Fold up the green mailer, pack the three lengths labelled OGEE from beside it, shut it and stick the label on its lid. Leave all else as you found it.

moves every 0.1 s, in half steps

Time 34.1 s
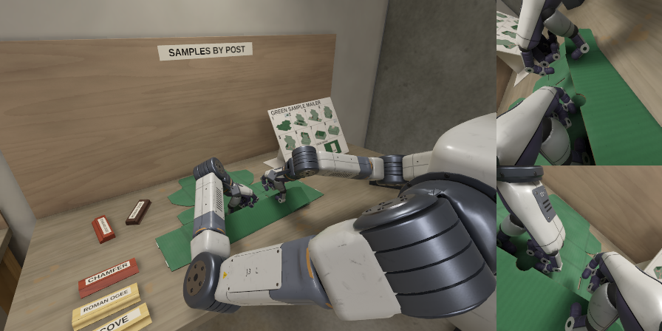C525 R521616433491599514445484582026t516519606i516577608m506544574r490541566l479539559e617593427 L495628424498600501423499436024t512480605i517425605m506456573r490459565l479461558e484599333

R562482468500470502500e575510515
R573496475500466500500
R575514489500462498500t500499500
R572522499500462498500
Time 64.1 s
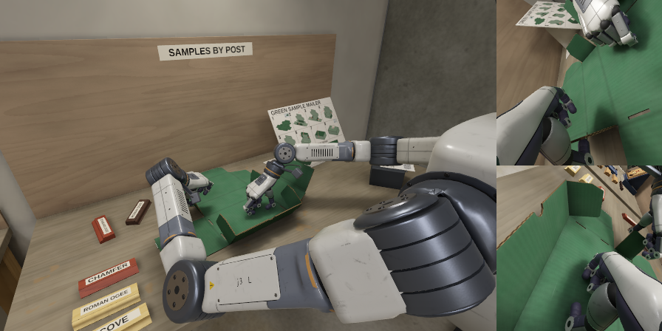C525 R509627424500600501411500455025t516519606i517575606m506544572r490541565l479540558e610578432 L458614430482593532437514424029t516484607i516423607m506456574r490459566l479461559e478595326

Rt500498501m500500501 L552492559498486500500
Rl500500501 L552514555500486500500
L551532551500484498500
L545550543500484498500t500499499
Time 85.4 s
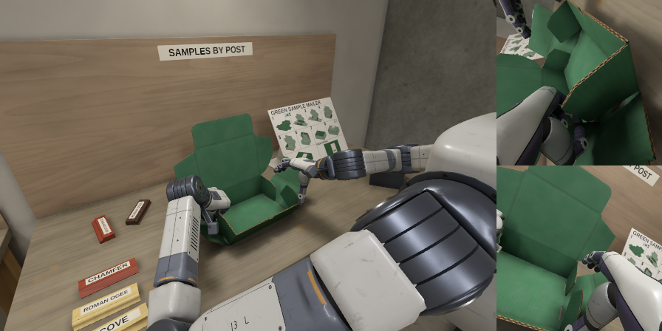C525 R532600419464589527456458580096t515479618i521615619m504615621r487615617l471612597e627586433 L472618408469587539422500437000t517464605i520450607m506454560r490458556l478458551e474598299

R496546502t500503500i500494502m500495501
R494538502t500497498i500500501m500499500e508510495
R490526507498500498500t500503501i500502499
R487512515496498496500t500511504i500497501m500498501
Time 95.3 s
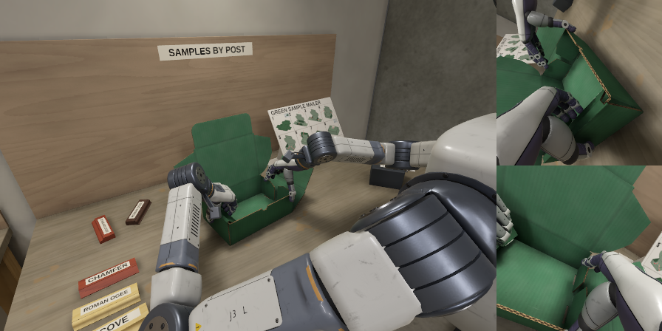C525 R525607430479598501447487584096t515480619i521613621m505618620r487615617l472609599e626584435 L478615406479594527421500438048t515484624i521420625m504423625r488422622l472421609e474597305

L494528498496498502500t500501500m500501500r500505500l500505500
Rm497475506 L494520500496500504500t501494499i500504500m500501500r500503500l500503500
Rm497474506 L492514501496500504500l500501500
L492510501t501494500i500504500m500502500r500501500l500501500
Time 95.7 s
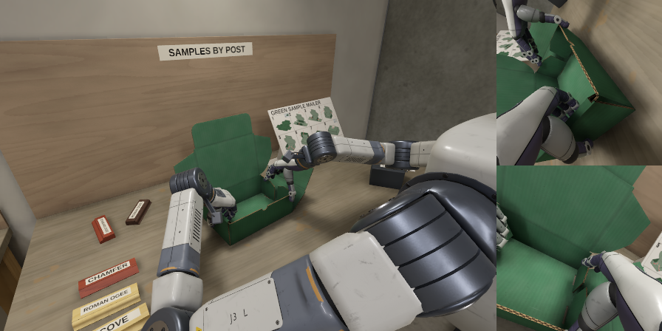C525 R525607430478598501447487584096t515480619i521613621m504618620r487615617l473609599e626584435 L477619405477594526422498438042t515480624i520421625m504424625r488426622l472425609e474597304

Rm497473505 L492508501t500495500i500505500m500503500r500502500l500502500
Rt500500499 L492504501t500494500i500506500m500504500r500503500
Rm497472505 L492502501t500493499i500506499m500505499r500503500l500503500
Rm497472505 L492502501500500498500t500492499i500507499m500506499r500503500l500503500
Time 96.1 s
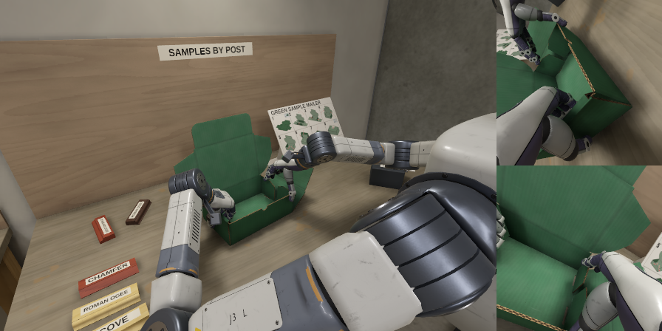C525 R525607430478598501447487584096t515480618i521613621m504617620r487615617l473609599e626584435 L476619404476594525422497438034t515475624i520425625m504427625r488429622l472427609e474597303

Rt501500500m497472505 L492500499502500496500t500492498i500508499m500506499r500503500l500503500
Rm497471506 L492500499504500496500t500491498i500507499m500505499r500503500l500503500
Rt501500501 L492500499504500496500t500490498i500507499m500505499r500503500l500503500
Rt500500501m498471505 L492502499502500496500t500490498i500506499m500505499r500503500l500503500
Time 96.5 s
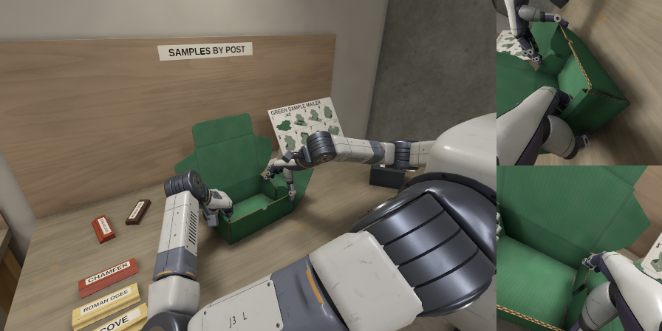C525 R525607430478598501447487584096t516479618i521613621m504617620r487615617l473609599e626584435 L475619403478594527422500437022t515469623i521431625m504432624r488433622l472431609e474597302

Rm498470505 L492500501502500496500t501490497i500507499m500506499r500503500
L494500500t501490497i500507499m500506499r500503500l500503500
Rt500501500m498470505 L494500500502500498500t501489497i500507499m501506499r500503500
L496502500502500498500t501489497i500506499m501505499r500503500l501503500
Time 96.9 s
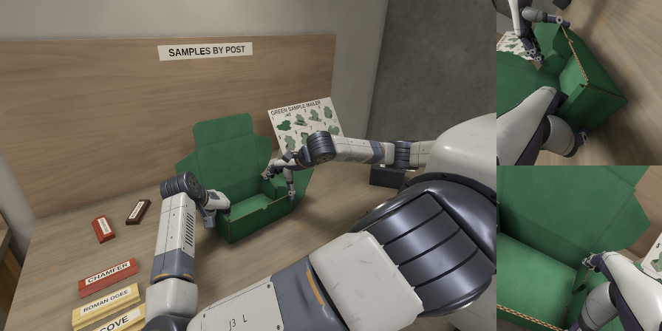C525 R525607430479598501447487584096t515479618i521613621m503616620r487615617l473609599e626584435 L474619403480594528422502438011t515464622i521438624m504437624r488436622l472435609e474597301

Rt500501500 L496502500t501489497i500506499m500505499r500503500l501503500
Lt501488496i500505498m500505499
Rm498470505 L500502504500500498500t501488496
Lt502487495i500506498m500506498r500505498l500503500
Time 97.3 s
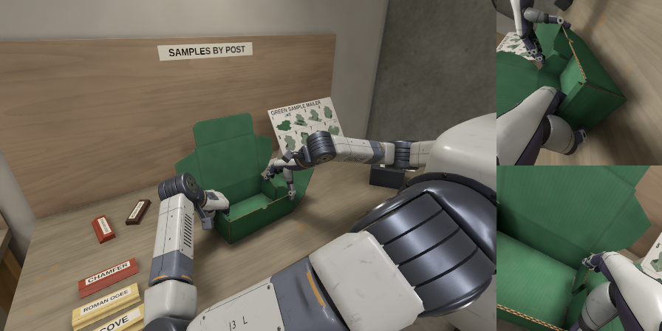C525 R525607431479598501447487584096t515480618i521613621m503616620r487615617l473609599e626584435 L474618402481594529422503438005t515461622i521441623m504440624r488438622l473437609e474597300

Rt500501501 Lt502484494i500507498m500506498
Rm499469505 Lt502483493m500506498l500502500
L498506504504500504500t503482493i499507498m500507498l500502499
L500514504513500513500t502483494m500506498
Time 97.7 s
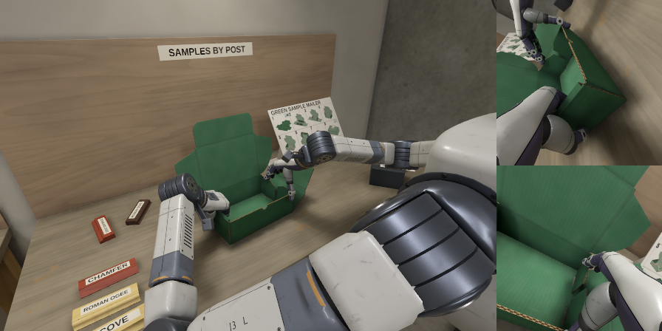C525 R525607430479598501447487584096t515479619i521613621m504616620r487615617l473609599e626583435 L474619402480593530422503438004t515461622i521442623m504441624r487440621l472439609e474597300

Rt500502500 L504522502524500523500t502485495i500505499r500503499
L504522502530498528500t501486495i500504499l501500500
L504524502528498528500t502486495m501504498r500502499
L502528504517500519500t502487495i500503499
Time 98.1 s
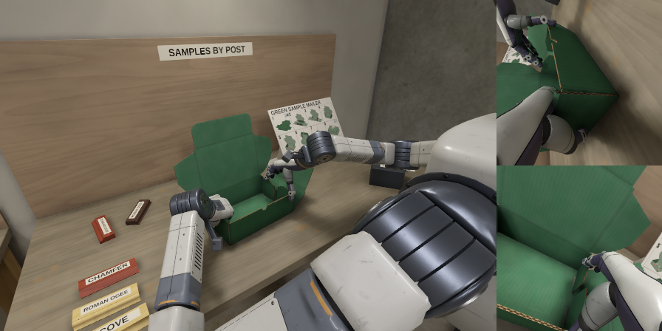C525 R525607430479598501447487584096t515481618i521613621m504616620r487615617l473609599e626584435 L474620402465582546422501438005t514462623i521443624m504442624r487441621l473439609e477600291

Rm498469504 L500530504507500512500l499500500
L500536504i500502499r501501500
Rt500499500 L498540504i500504499m500502499
Rm498475504 L498540504
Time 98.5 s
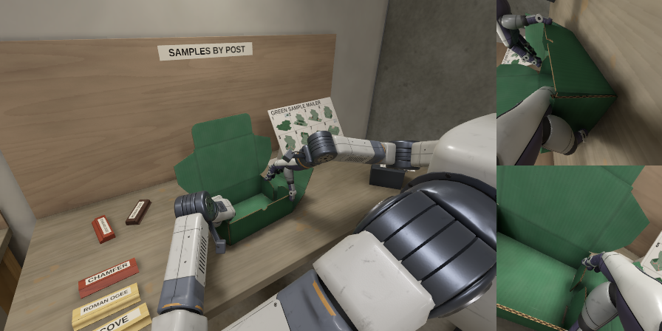C525 R526607430478598501447487584096t515480618i521613621m504611621r487615617l473609599e626584435 L474621402462581546423500437005t514463623i521443624m505442624r488441621l472439609e477600290

Rm498476504l499503497
hold
Rm498477505 L496538504504504502500
Rm498478505
Lt504486495r500501500
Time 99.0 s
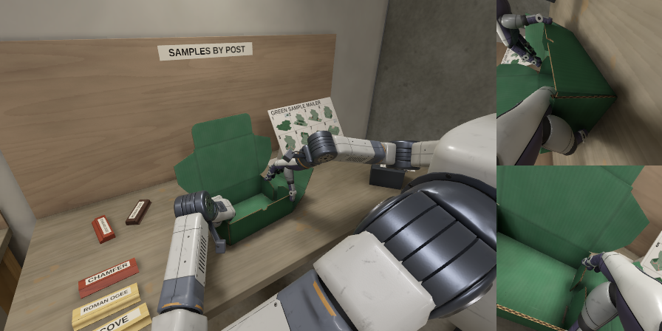C525 R526607430478598501447487584096t515480618i521613621m504611621r487615617l473609599e626584435 L474621402463581545423500437005t513463623i521444624m505442624r488441621l472439609e477600290

Rm497479505
L496544504
Rm497480505 L496552504
L496554504r500501500
Rm497481504 L496554504
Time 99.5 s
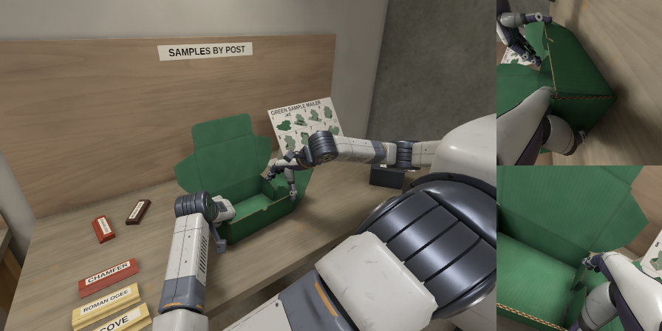C525 R526607430478598501447487584096t515480618i521613621m504612622r487615617l472609599e626584435 L475621402463581545423500436005t513464623i521444624m505443624r488442621l472439609e477600290

Lr500502499
Rm497481504
hold
Rm498482504 Lr500501500
hold
Rm498483504
L494556504
Rm497484503 L494558504504504504500
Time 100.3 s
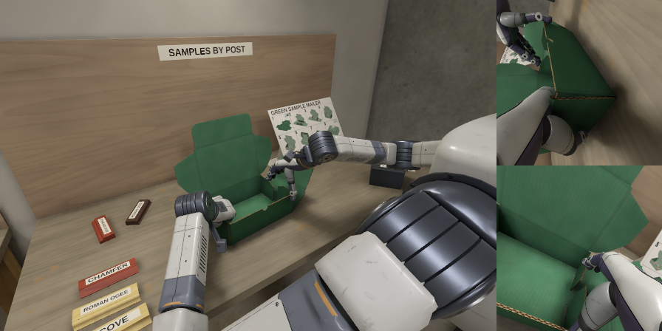C525 R526607430478598501447487584096t515480618i521613621m504613622r487615617l472610599e626584435 L475621402463582544423499436005t512464623i521444624m505443624r488442621l472439609e477600290

L494560504504504506500
Rm497484503 L494562504
Rm497484504
hold
Rm497484504
Rm497485504
